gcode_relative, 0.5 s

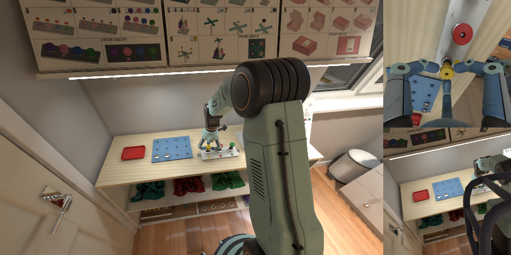R 456 -121 68, 0 0 -100, -88 48 -1, 32, tips 0 -25 132, 20 11 132, -21 12 133. Base. Head -25 42. Camera 48 175 666, 67 -31 -67, -42 -91 0

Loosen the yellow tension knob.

G91 G1 X0.9 Y-0.7 Z-0.8 A0.0 B0.0 C-33.0 S32.9
M100 (index) 0.9 1.1 0.1
